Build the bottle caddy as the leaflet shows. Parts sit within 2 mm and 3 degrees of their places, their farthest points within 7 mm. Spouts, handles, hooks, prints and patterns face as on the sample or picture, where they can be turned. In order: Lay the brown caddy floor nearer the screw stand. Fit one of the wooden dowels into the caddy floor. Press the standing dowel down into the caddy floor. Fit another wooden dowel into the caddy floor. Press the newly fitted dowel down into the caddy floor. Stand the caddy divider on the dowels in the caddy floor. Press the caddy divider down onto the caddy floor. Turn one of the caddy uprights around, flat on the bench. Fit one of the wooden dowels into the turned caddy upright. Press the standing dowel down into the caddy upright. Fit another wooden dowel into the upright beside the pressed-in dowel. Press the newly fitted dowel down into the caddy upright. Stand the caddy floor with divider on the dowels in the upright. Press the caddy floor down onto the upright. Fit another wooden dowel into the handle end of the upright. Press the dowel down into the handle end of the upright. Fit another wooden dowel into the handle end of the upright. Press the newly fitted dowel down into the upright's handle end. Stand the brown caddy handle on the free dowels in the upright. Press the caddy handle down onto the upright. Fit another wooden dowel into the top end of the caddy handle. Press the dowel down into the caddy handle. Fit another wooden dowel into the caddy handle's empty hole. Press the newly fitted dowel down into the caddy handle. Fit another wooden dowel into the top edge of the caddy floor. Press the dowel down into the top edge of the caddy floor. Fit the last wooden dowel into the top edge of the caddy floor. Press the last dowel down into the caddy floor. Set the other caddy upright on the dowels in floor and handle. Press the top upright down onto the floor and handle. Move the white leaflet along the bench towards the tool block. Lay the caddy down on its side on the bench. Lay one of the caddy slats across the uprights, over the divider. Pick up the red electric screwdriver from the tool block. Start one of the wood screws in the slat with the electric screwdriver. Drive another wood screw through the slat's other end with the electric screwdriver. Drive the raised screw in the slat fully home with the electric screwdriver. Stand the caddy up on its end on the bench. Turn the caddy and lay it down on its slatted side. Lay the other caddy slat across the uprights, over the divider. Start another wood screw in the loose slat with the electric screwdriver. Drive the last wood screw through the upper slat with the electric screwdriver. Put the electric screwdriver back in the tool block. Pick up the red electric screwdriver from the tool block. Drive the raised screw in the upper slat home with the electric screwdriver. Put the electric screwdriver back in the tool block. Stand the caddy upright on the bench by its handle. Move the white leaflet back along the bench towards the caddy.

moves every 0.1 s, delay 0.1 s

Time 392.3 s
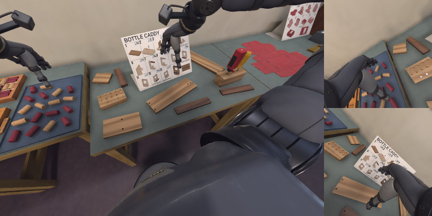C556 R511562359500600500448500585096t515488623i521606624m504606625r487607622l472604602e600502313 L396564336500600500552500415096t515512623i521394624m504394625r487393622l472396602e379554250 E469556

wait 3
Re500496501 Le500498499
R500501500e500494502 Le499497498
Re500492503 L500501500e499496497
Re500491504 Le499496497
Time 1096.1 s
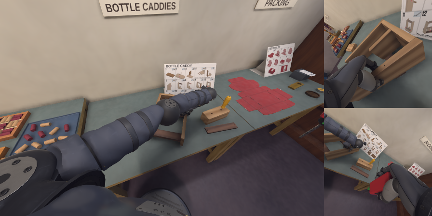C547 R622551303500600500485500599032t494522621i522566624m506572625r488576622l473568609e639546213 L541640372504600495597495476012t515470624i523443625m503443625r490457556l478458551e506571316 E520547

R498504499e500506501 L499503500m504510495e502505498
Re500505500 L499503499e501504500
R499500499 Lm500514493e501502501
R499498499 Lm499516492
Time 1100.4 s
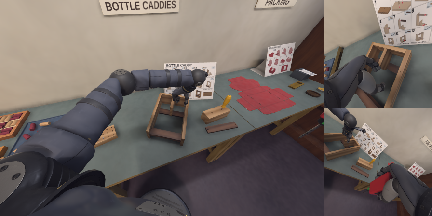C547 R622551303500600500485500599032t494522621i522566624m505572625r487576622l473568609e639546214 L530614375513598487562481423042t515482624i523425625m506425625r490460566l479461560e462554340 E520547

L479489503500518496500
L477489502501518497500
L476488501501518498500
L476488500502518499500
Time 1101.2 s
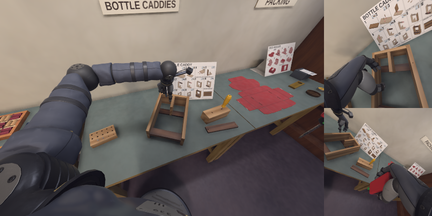C547 R622551303500600500485500599032t494522621i522566624m505572625r487576622l473568609e639546214 L509604376510598485513483402042t515482624i523425625m506425625r490460566l479461560e429550337 E520547

L469487495503518501500
L468487493503517501500
L468487493503517500500
L467487493504518501500
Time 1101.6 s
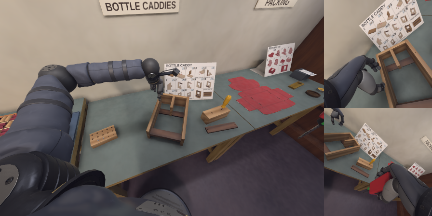C547 R622552303500600500485500599032t494522621i522566624m505572625r487576622l473568609e639547213 L496599373505599488487488402042t515482624i523425625m506425625r490460566l479461560e412549331 E520547

L466486492504518501500
L466486491503518501500
L465486491503518501500
L464486491503518500500
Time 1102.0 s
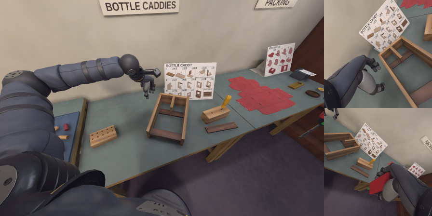C547 R622552303500600500485500599032t494522621i522566624m505572625r487576622l473568609e639547214 L481593370501600492461493408042t515482624i523425625m506425625r490460566l479461560e396548320 E520547

L462485490503518500500
L461484490503518500500
L461483490503518500500
L463485491503516500500
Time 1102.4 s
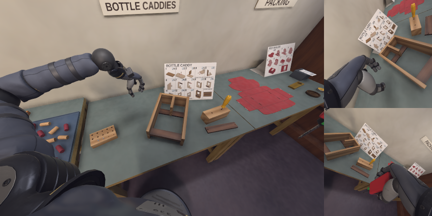C547 R622552303500600500485500599032t494522621i522566624m505572625r487576622l473568609e639547214 L465587366500600497439498421042t515482624i523425625m506425625r490460566l479461560e383549305 E520547

L468487493502514500500
L475490494501511500500
L484493496501508500500
L492497498
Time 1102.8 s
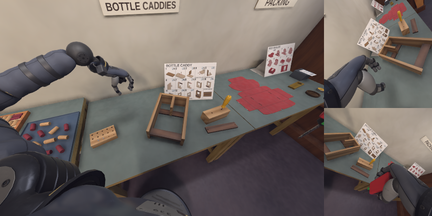C547 R622552303500600500485500599032t494522621i522566624m505572625r487576622l473568609e639547214 L454582363500600500426500432042t515482624i523425625m506425625r490460566l479461560e377550296 E520547

L497499499
L499500500500501500500
L500500500
hold
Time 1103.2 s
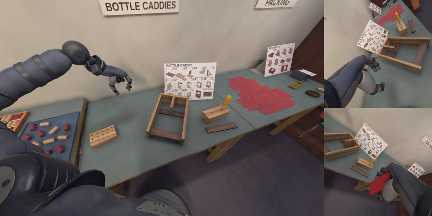C547 R622552303500600500485500599032t494522621i522566624m505572625r487576622l473568609e639547214 L453582363500600500425500434042t515482624i523425625m506425625r490460566l479461560e377550295 E520547

hold
B504500495
B513500482
Rt512533491r501495499 L501500501 B526499464
R503501503 B537498449
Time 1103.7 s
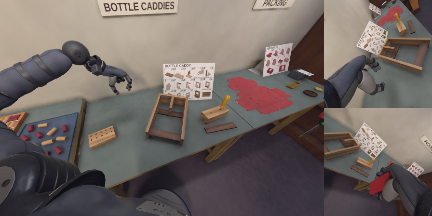C547 R622551303500600501485500599032t494522621i522566624m505572625r487576622l473568609e640547214 L453582364500600501425501434042t515482624i523425625m506425625r490460566l479461560e380550300 E520547

R505502504 L505502505 B545498439
B549497435
R501499499 B549497434
L500499498 B545497439
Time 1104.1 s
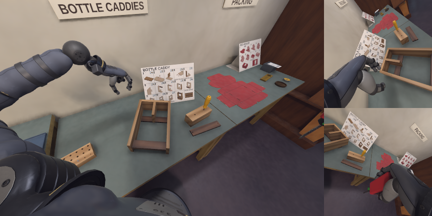C547 R622552302500600500485500599032t493522621i522565624m505572625r487576622l473568609e639547211 L454582363500600500425500434042t515482624i523425625m506425625r490460566l479461560e380550300 E520547

B537498450
B527499464
L497498497 B514499482
R496497497
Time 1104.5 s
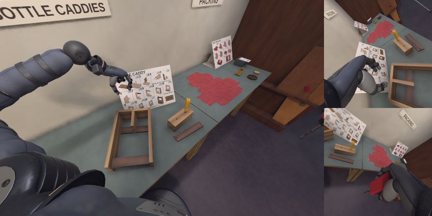C547 R622552302500600500485500599032t493522621i522565624m505572625r487576622l473568609e638547212 L453582363500600500425499434042t515482624i523425625m506425625r490460566l479461560e377550295 E520547

R495496497t514532492r501495499 L495498495
hold
R500499500
hold
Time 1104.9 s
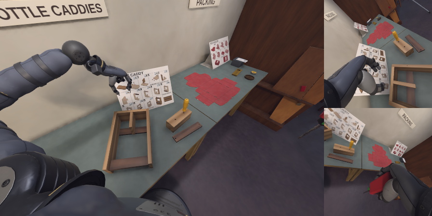C547 R622551303500600500485500599032t494522621i522565624m505572625r488576622l473568609e640547214 L453582363500600500425500434042t515482624i523425625m506425625r490460566l479461560e378550296 E520547

hold
hold
hold
hold
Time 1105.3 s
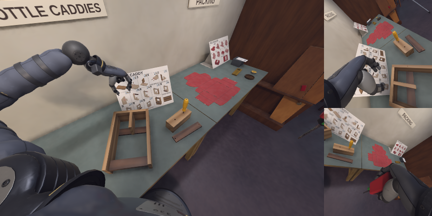C547 R622552303500600500485500599032t494522621i522565624m505572625r488576622l473568609e639547213 L453582363500600500425500434042t515482624i523425625m506425625r490460566l479461560e377550295 E520547

hold
Lt500502501i500496500m500499500
Lt500516501i500480498m500489500r500500503l500500502
Lt498533497i499465493m500470496r498488532l500499518
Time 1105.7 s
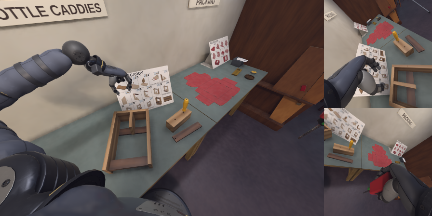C547 R622552303500600500485500599032t494522621i522565624m505572625r488576622l473568609e639547213 L453582363500600500425500434045t515484624i523423625m506424625r490460566l479461560e377550295 E520547

Lt499543488i498458486m499459490r496452549l496477541
Lt499537484i498465484m498458484r496419536l492434536
Lt501523485i499479488r499421507l490417504
Lm499486492l491439484
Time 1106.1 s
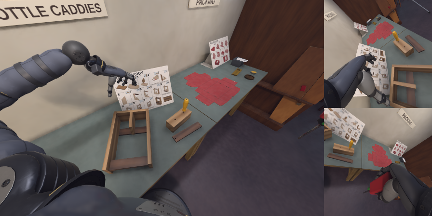C547 R622552303500600500485500599032t494522621i522565624m505572625r488576622l473568609e639547213 L453582363500600500425500434096t514530613i522376611m505378614r486400616l473419606e377550295 E520547

Lt501504496r501483491l498474481
Lt501500499i499501501m500501501r501497498l502496496
L503501499500499500500t501492507i499510508m500511508r500511509l505510509
L508504498499497500500t500488509i500513510m500513510l503512511
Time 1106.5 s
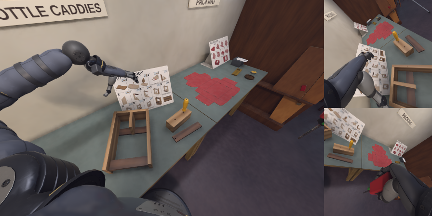C547 R622552303500600500485500599032t494522621i522565624m505572625r488576622l473568609e639547214 L453582363500600500425500434096t515535607i521371608m504371610r488371606l470379588e377550296 E520547

L517509495498494499500t500489508i500513509m500512509r500512509l501512510
L527514492498490499500t500492505i500512508m500512508r500513508l500511507
L537518490497487499500t500495503i500511507m500512507r500513507l500513507
L544521489496485499500t500496502i500511506m500512505r500512504l500510505
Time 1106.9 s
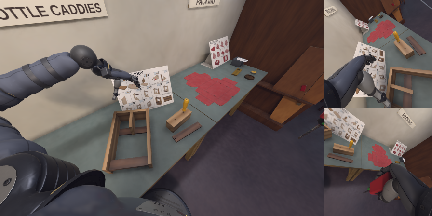C547 R622552303500600500485500599032t494522621i522565624m505572625r488576622l473568609e639547214 L462586361501600498433499426096t515523617i521387620m504387622r487388619l473398603e381550301 E520547

L547523489496483499500t500496502i500513504m500512502r500512502l500511504
L547524490496482499500t500493504i500512502m500511501r500513500
L546525491496482499500t500492504i500511500m500512500r500512500l499504501e537503540
L546525491496482500500t500490504i500511500m500512500r500512500l499500499e543503540
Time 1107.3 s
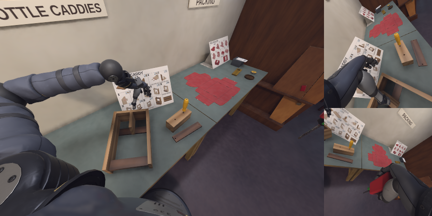C547 R622552303500600500485500599032t494522621i522565624m505572625r488576622l473568609e639547213 L482597356503600492453494412096t515516621i521403626m504402625r487404622l474414610e393551317 E520547

L547525492496482500500t500488503i500511500m500511500r500505500l499498499e549506539
L547525492496482501500i500505500m500505500r500505500e553511536
L547525492497482501500t500488501i500504500m500504500r500503500e559511532
L547526492498482500500t500489500
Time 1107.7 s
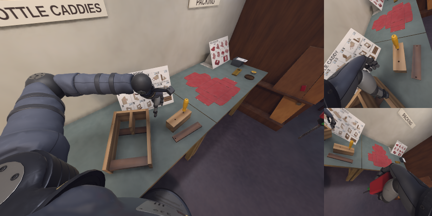C547 R622552303500600500485500599032t494522621i522565624m505572625r488576622l473568609e639547213 L503608352505599487478488403075t515504625i521414625m504414625r488413621l473417611e416555333 E520547

L546525491499482500500t500490500l499493498
L546524490500482499500t500499500i500503500m500502500
L546525489501483499500t500488500i500508499m500504499
L546525490502484499500t500499500i500501500m499500500l499500499e561518503
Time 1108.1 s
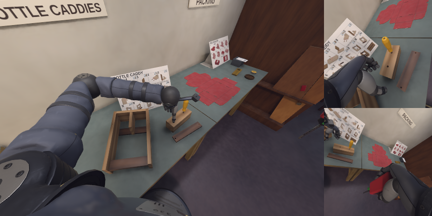C547 R622552303500600500485500599032t494522621i522565624m505572625r488576622l473568609e639547214 L523618349509599487504487401062t515494625i521417625m505416625r488415622l473413610e442563339 E520547

L545526492503483499500t501488499i500504500m500502500e559517498
L543528495504483499500t500502499i500495500m500498500e557521492
L538532500505483500500l499497499e554523487
L533535507505483501500e550521484
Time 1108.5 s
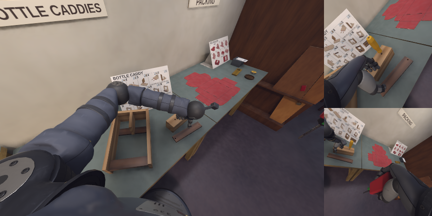C547 R622552303500600500485500599032t494522621i522565624m505572625r488576622l473568609e639547213 L542631346512599494528491404054t515487624i521419625m504417625r488415622l473417611e467572336 E520547

Rt515532492 L525535512505484502500
L518533516505486503500
L511526515504490503500
L506517511503494502500
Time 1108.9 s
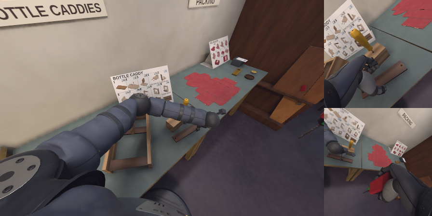C547 R622552303500600500485500599032t494522621i522566624m505572625r488576622l473568609e639547214 L552645352508600503549499413059t515490624i521416625m504416625r488415622l473416611e483579329 E520547

L501508507502497501500
hold
L499500501
hold
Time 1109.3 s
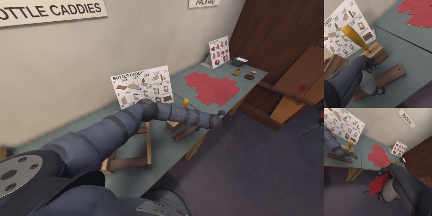C547 R622552303500600500485500599032t494522621i522566624m505572625r488576622l473568609e639547214 L553648355506600506553502415059t515490624i521416625m504416625r488415622l473416611e485580327 E520547

hold
hold
L500502500e500507497
L501506501e500511495
L501510501e502512494
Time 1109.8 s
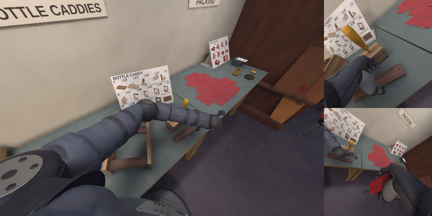C547 R622552303500600500485500599032t494522621i522566624m505572625r488576622l473568609e639547214 L553649355506600506552502415059t515490624i521416625m504416625r488415622l473416611e485583326 E520547

L502512501e502511493
L501513500
L500512500
L499510500
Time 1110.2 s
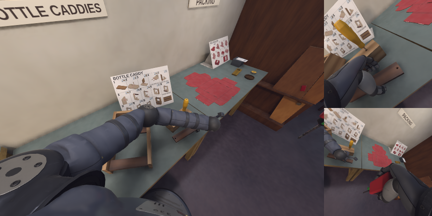C547 R622552303500600500485500599032t494522621i522566624m505572625r488576622l473568609e639547213 L554654355506600506552502415059t515490624i521416625m504416625r488415622l473416611e486587324 E520547

L499507500
hold
hold
Lt500495500i500505500m500504500r500504500l500497498
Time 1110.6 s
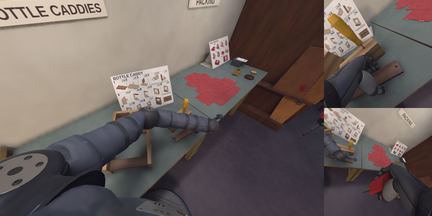C547 R622552303500600500485500599032t494522621i522566624m505572625r488576622l473568609e639547213 L554657355506600506552502415059t515490624i521416625m504416625r488415622l473416611e487588323 E520547

Lt500487500i500513500m500512500r500512500l500505498
Lr500512500
L500500500t500489500i500512500m500512500r500512500
Lt500498500i500501500m500499500r500504500l499505499
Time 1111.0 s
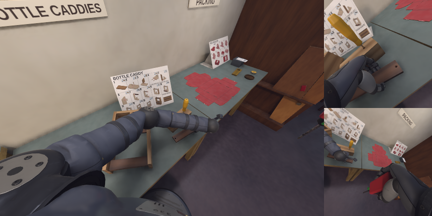C547 R622552303500600500485500599032t494522621i522566624m505572625r488576622l473568609e639547213 L554657355506600506552502415041t515483625i521426625m504426625r487426622l473422609e487587323 E520547

Lt501490498i500502499m500499499r500501500
Lt501481496i500505498m500500499r500502499
Lt501481496i500508498m500503499r500502499
Lt500482496i500511498m500506499l500503500
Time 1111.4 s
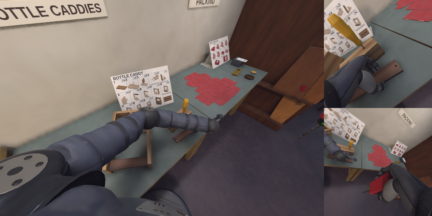C547 R622552303500600500485500599032t494522621i522566624m505572625r488576622l473568609e639547213 L554657355506600506552502415040t516480624i521425625m504425625r487426622l472428609e487588323 E520547

Rt513532492i499484494r500496499
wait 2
L499497500
L499493500
L499487500
